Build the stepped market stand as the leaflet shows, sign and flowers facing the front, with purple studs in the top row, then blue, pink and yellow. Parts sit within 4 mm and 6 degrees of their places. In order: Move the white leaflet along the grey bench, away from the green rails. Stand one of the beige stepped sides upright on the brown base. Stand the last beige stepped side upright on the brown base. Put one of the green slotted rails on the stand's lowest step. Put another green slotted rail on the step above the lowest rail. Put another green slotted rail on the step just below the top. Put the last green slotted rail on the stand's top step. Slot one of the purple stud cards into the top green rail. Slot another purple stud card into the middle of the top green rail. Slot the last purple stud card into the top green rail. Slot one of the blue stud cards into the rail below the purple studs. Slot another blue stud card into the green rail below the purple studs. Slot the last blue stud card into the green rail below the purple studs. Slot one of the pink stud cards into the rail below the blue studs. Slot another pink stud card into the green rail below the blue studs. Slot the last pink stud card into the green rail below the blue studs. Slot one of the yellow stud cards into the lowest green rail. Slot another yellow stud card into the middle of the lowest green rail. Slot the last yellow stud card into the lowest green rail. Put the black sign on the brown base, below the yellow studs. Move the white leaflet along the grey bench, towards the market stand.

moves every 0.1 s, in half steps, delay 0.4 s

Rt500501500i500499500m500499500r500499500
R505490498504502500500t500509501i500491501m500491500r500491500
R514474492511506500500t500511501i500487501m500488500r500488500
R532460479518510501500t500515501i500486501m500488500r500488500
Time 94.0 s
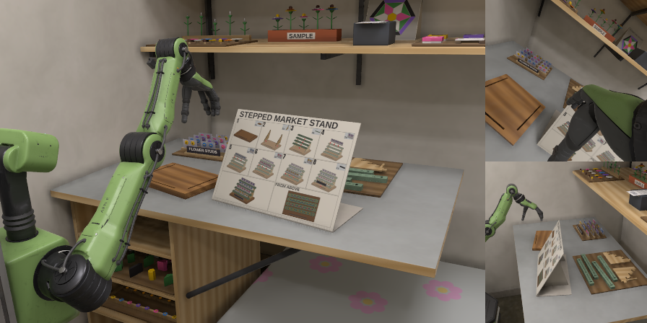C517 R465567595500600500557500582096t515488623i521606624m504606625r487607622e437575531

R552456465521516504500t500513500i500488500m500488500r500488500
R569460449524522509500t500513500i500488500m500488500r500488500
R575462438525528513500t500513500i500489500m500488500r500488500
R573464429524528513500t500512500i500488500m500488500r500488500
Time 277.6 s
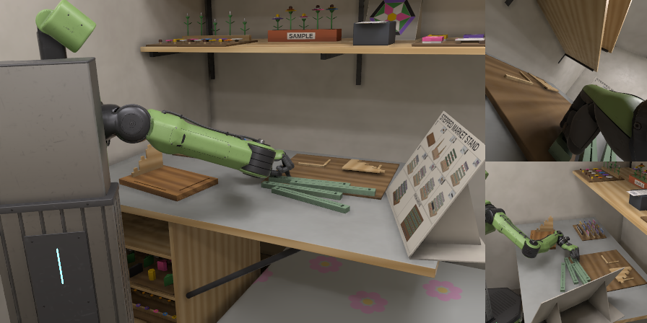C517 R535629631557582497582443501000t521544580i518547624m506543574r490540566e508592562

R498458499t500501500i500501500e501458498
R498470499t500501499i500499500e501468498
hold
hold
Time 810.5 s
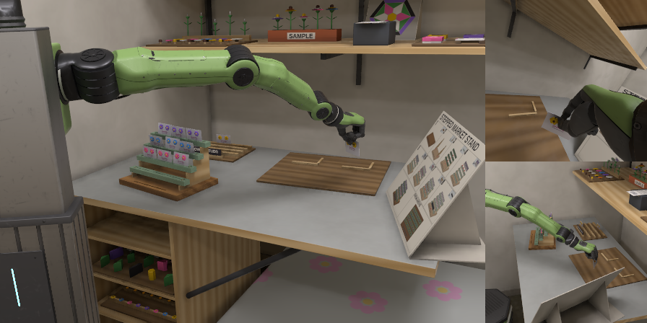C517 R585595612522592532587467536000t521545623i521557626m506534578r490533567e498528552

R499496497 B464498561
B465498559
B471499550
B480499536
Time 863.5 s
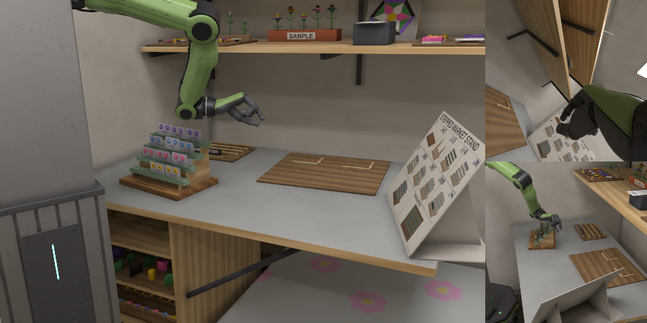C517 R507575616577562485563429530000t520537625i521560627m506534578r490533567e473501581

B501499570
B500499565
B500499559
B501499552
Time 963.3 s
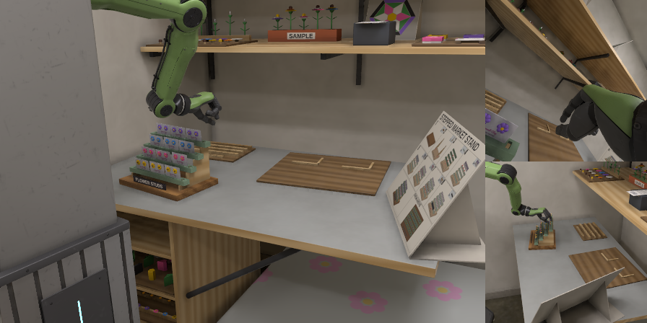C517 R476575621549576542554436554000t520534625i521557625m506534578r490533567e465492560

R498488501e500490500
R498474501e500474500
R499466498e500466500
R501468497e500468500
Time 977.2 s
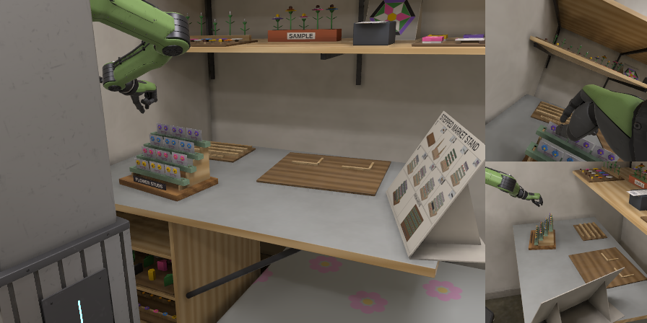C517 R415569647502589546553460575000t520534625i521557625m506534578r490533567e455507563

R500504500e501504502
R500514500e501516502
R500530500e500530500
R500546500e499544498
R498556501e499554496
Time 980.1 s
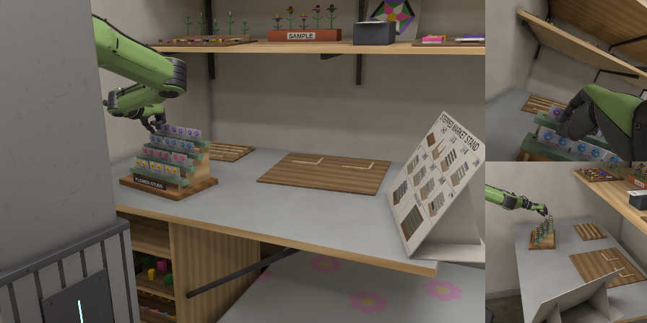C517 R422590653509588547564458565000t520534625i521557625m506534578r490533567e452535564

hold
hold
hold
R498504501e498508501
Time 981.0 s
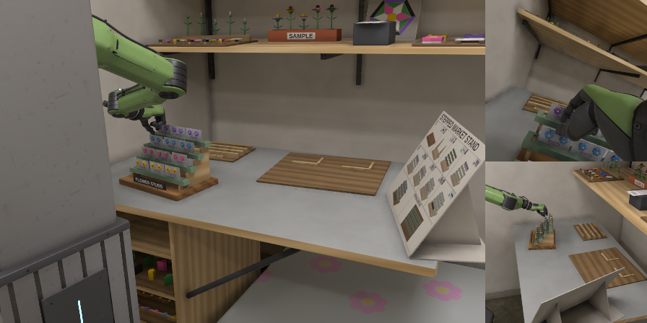C517 R422591653509588547564458565000t520534625i521557625m506534578r490533567e452535564

hold
hold
hold
hold
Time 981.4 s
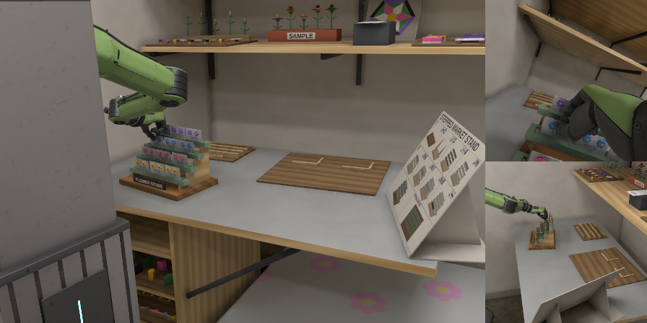C517 R422596653509588547564458565000t520534625i521557625m506534578r490533567e452541564

R505494502502500499500
R509490505503500497500
R507492506
R507498506
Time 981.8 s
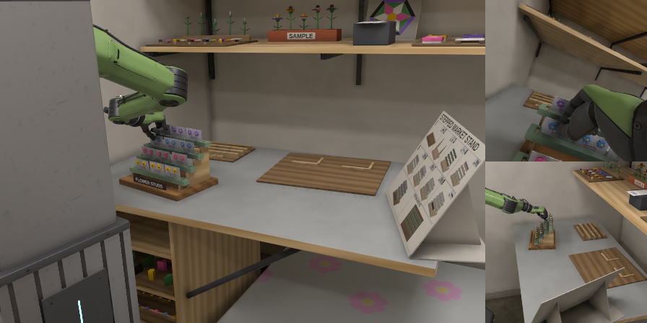C517 R422595653509588547564458565000t520534625i521557625m506534578r490533567e452541564

hold
hold
R499504496
R495508493499500503500
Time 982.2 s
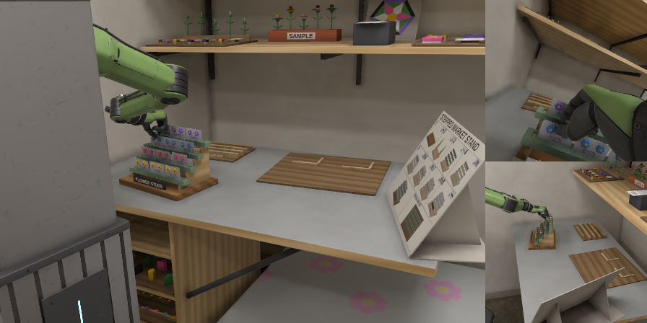C517 R423594654510587548563457564000t520534625i521557625m506534578r490533567e452539565

R494508491
R495504493
R496502495
hold
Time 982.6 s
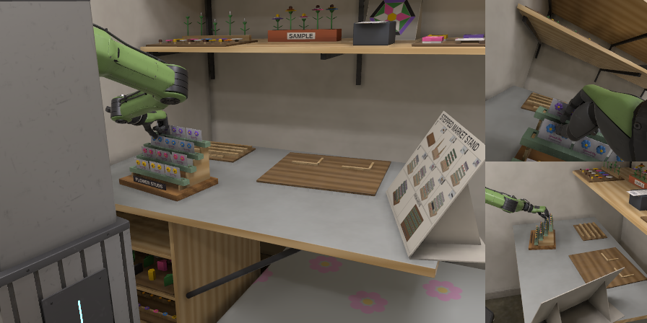C517 R423594654510587548563457565000t520534625i521557625m506534578r490533567e452539565

R497500499
R497498499
R497494499
R499486498503502497500
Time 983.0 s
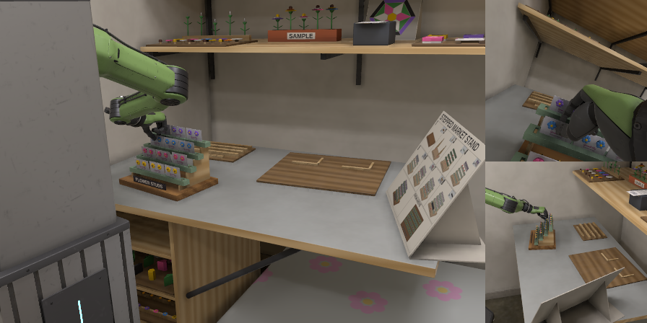C517 R422595653509587548564458565000t520534625i521557625m506534578r490533567e452540564

R498480494503502497500
R494478491505502496500
R494484496
R497494499
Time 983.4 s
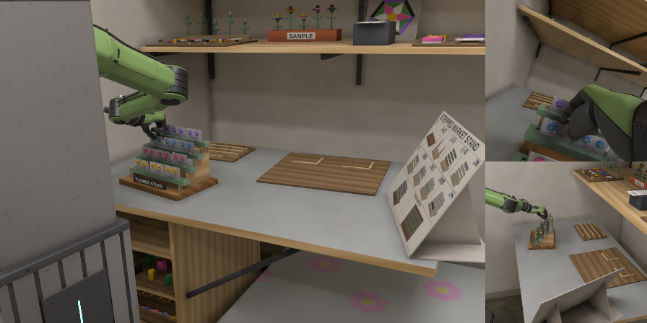C517 R422594653509587548564458564000t520534625i521557625m506534578r490533567e452540564

hold
hold
hold
hold
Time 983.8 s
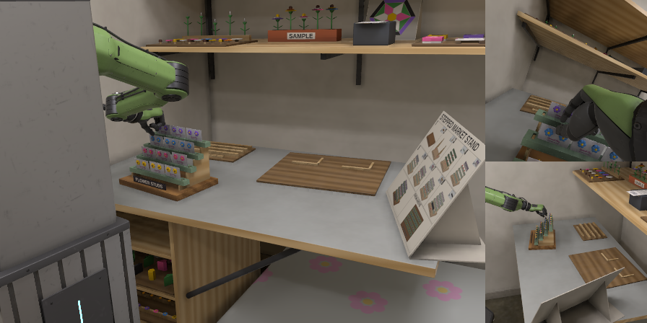C517 R421591652512586550563455563000t520534625i521557625m506534578r490533567e453537565

R500494500
R500482500e500482500
R500468500e500468500
R499460498e500460500
R499466498e500466500
R500482500e500482500
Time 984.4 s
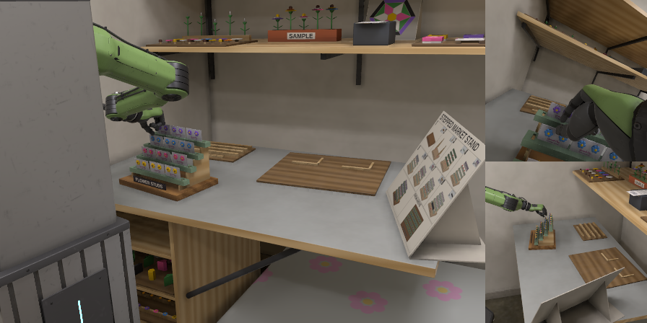C517 R421590652512586550563454563000t520534625i521557625m506534578r490533567e453537565

hold
R500502500
hold
hold
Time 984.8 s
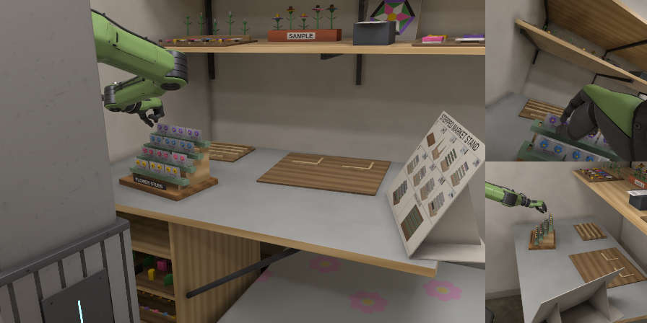C517 R421582652512586550563455563000t520534625i521557625m506534578r490533567e453530565

R507502486498504494500
R517510472494508491500
R515522455492508490500
R508532443487504490500
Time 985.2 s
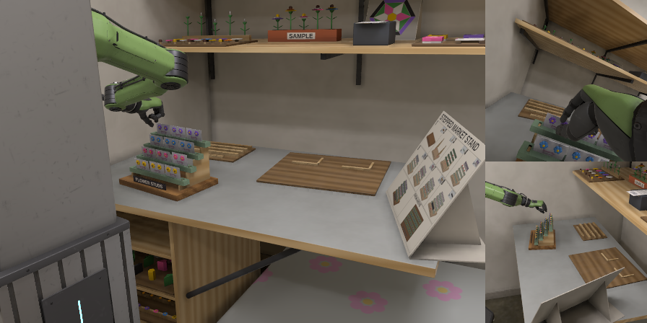C517 R421583652512586550563455563000t520534625i521557625m506534578r490533567e453529565

R505540436485496489500
R507546437483490490500
R521538461485492489500
R532530487489498487500
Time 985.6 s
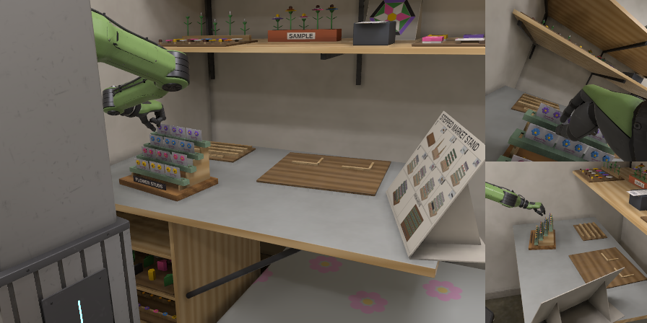C517 R424586645519587545563454562000t520534625i521557625m506534578r490533567e454530564

R523524499491500495500
R509520501
hold
hold
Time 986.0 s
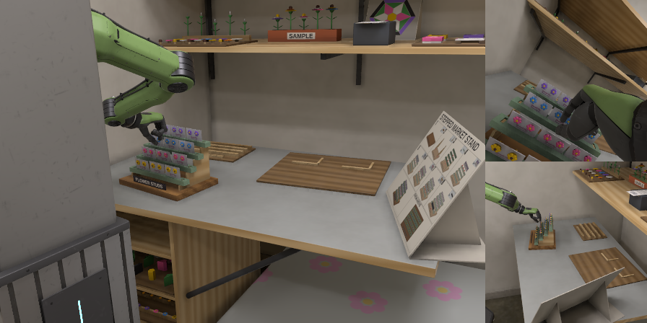C517 R428595634525589537556455570000t520534625i521557625m506534578r490533567e457531560

hold
hold
hold
hold
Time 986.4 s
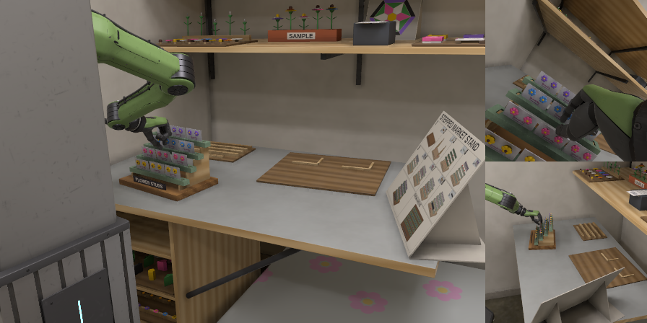C517 R430598634526590534556457571000t520534625i521557625m506534578r490533567e457532559

R498500501
hold
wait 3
R499498498499502498500
hold
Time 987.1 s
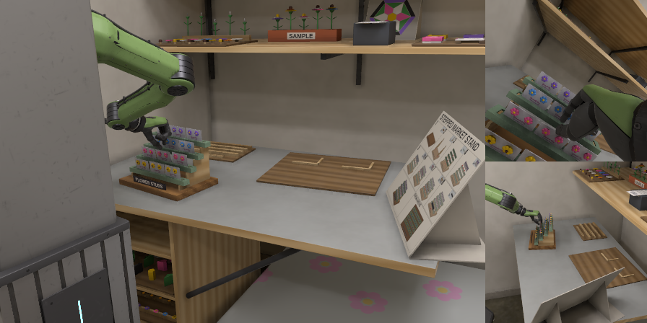C517 R430598634526590534556457571000t520534625i521557625m506534578r490533567e457532559

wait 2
R500504500
R500516500e500516500
R500528500e500528500
R498530501e500532500
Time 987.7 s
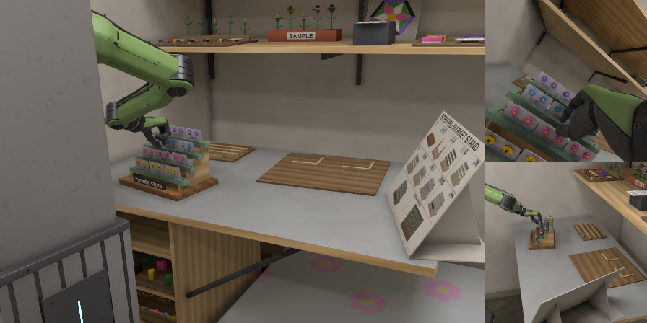C517 R430598634527590533556457571000t520534625i521557625m506534578r490533567e457533559

R498520501e499518498
hold
hold
hold
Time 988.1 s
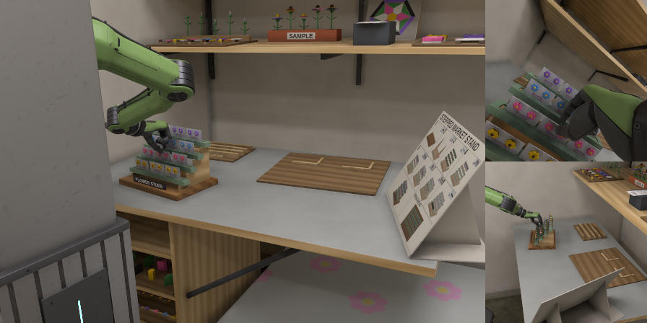C517 R430602634527590533556457571000t520534625i521557625m506534578r490533567e457536559

hold
hold
R501494504502500499500
R506488509
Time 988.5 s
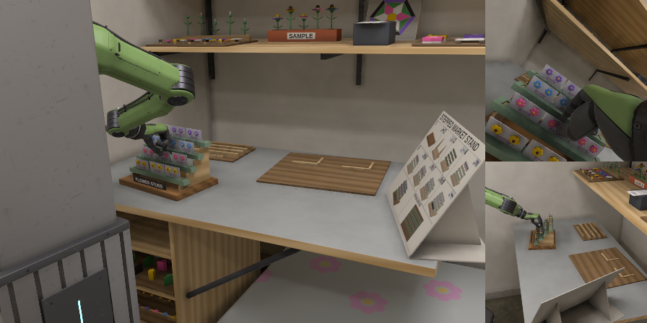C517 R430604634527590534556457571000t520534625i521557625m506534578r490533567e457539559

R506490510501500497500
R506496509
R505500507502500499500
R504500505
R503500503
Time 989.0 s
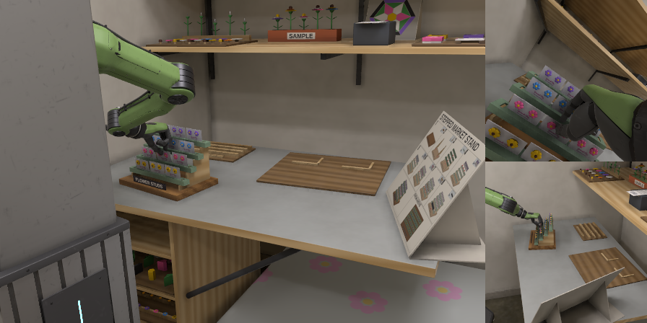C517 R431603635527590534556456571000t520534625i521557625m506534578r490533567e457538560

R501500502
R497504497500500500500
R495508493498500501500
R494508491
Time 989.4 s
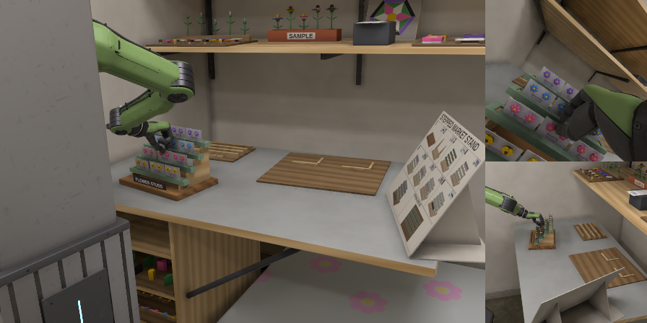C517 R432602637528590535556456570000t520534625i521557625m506534578r490533567e457537560

R495504493
R496502495
hold
R497500499
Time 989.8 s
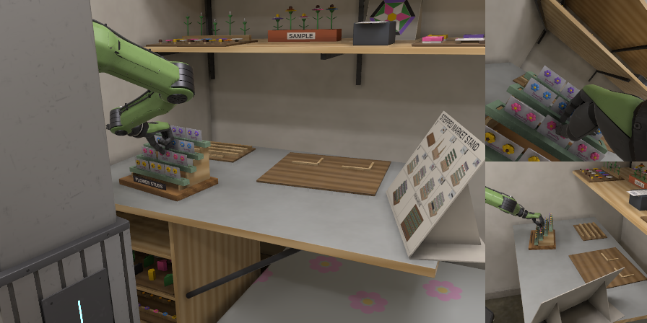C517 R432603636527590534556457571000t520534625i521557625m506534578r490533567e457538560

R497500497
R497494497
R499486498504500499500
R499478496505500496500
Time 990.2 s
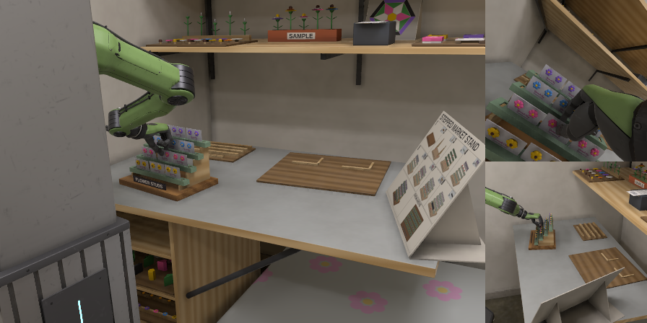C517 R431604635527590534556457571000t520534625i521557625m506534578r490533567e457539559

R493474492505500496500
R481474486504500500500
R468476485507498508500
R448480495510492520500
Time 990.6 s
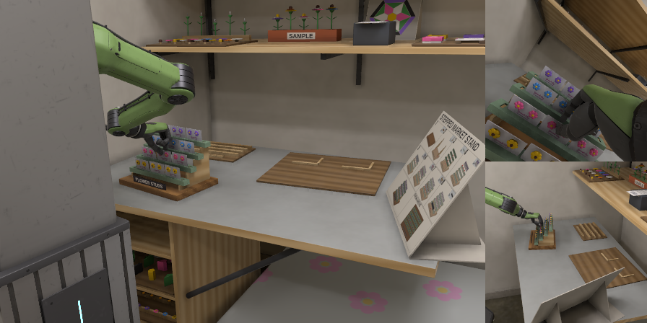C517 R431602635528590535556456570000t520534625i521557625m506534578r490533567e457538560

R435484511509488529500
R449478540510492524500
R473468562510498513500
R491478558506506509500
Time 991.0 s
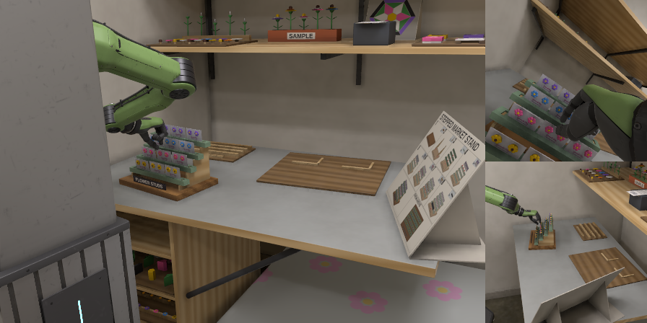C517 R427597632526588539556453569000t520534625i521557625m506534578r490533567e457534561

R498494538501510508500
R500500517500506506500
hold
hold
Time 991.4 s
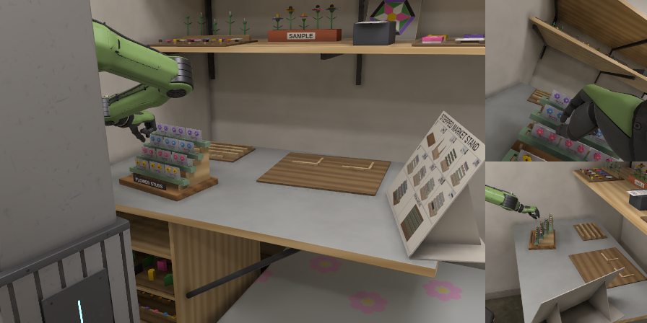C517 R416592640510588547559457568000t520534625i521557625m506534578r490533567e455535564

hold
hold
hold
R500504500
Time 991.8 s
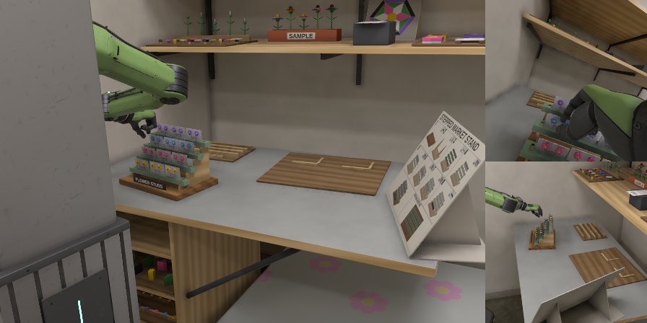C517 R415591646509588547564459565000t520534625i521557625m506534578r490533567e452539564

R500516500e500518500
R500532500e500532500
R500538500e500540500
R498528501e500532500
R497512499e500516500
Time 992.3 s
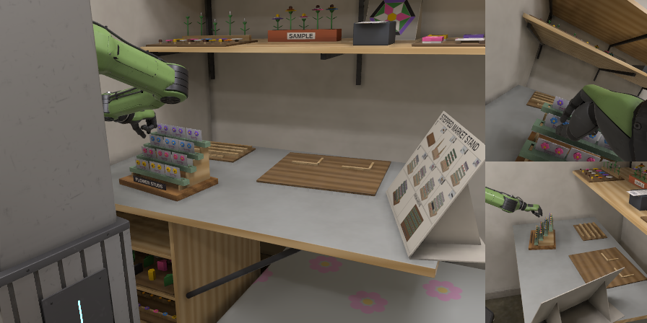C517 R415591646509588547564459565000t520534625i521557625m506534578r490533567e452539564

hold
hold
R502500499
hold
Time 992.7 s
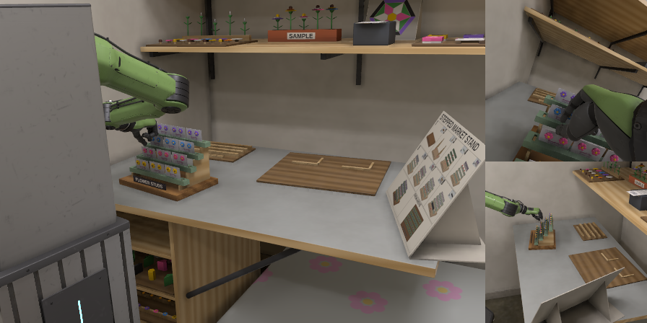C517 R415598646509588547564459565000t520534625i521557625m506534578r490533567e452546564

hold
R500498500
hold
hold
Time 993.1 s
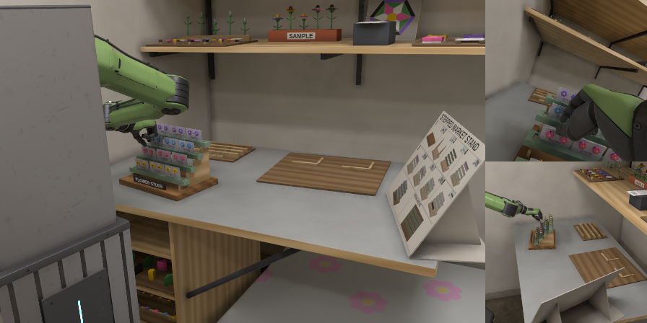C517 R415598645509588547564459565000t520534625i521557625m506534578r490533567e452546564

R500498500
hold
R499498498500500500500
R499500498
R500510500e500512500
R500524500e500526500
R500530500e500532500
R500526500e500528500
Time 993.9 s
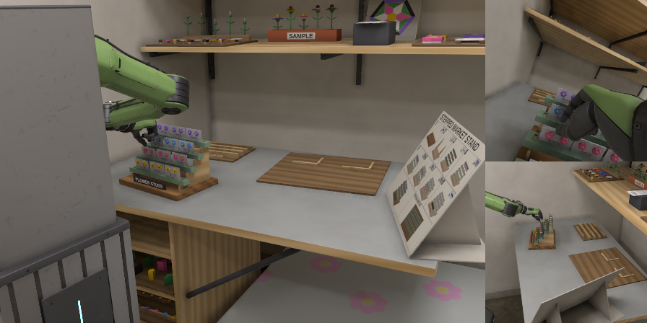C517 R415598646509588547564459565000t520534625i521557625m506534578r490533567e452546564

Re500516500
hold
hold
hold
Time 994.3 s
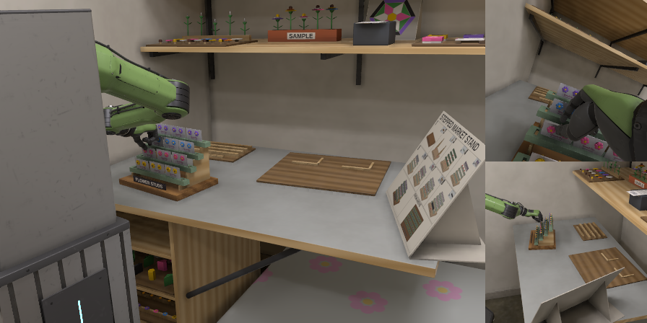C517 R416603646509588547564459565000t520534625i521557625m506534578r490533567e452550564

hold
R505494502501502497500
R509488505503502497500
R507492508504500499500
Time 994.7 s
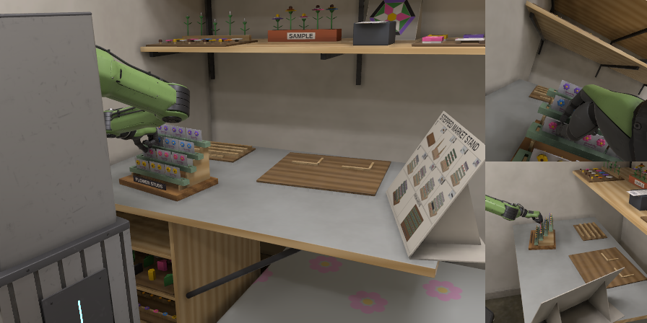C517 R416604646509588547564459565000t520534625i521557625m506534578r490533567e452551564

R507498508502500499500
R505500507
R504500505
R503500501502500499500
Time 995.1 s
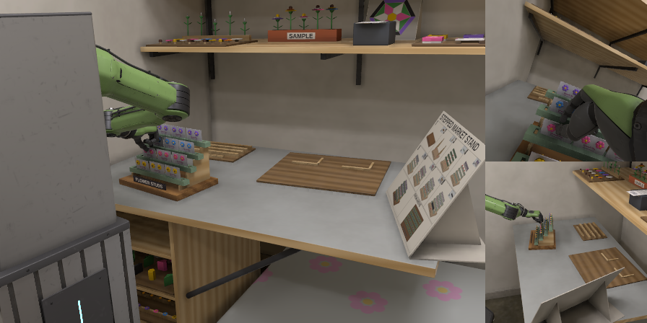C517 R417603646511587548564457564000t520534625i521557625m506534578r490533567e453550564

hold
R497504497500500500500
R493508494498500501500
R493508494
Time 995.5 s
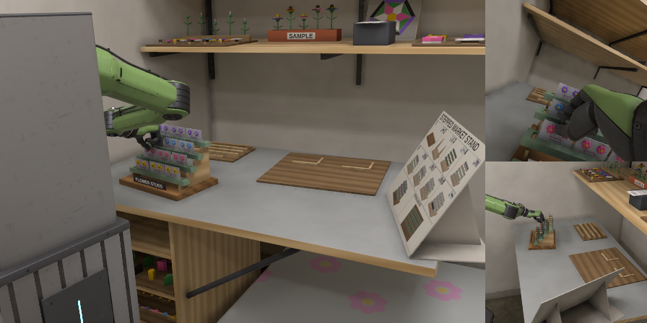C517 R418603648511587548564457564000t520534625i521557625m506534578r490533567e453550564

R493504494
R496502495
R499500496498500501500
R499500496
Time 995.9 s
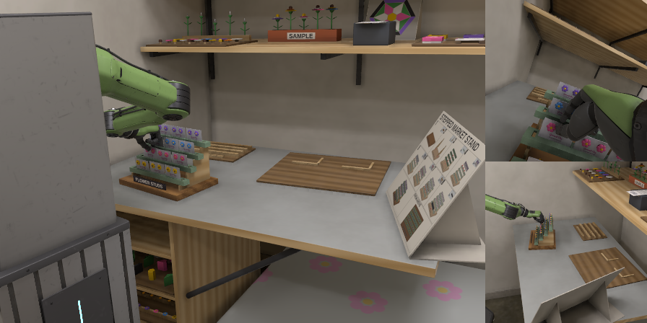C517 R418603647510587548564457564000t520534625i521557625m506534578r490533567e453550564

hold
R499492498500500500500
R499486498502500499500
R496478495504500499500
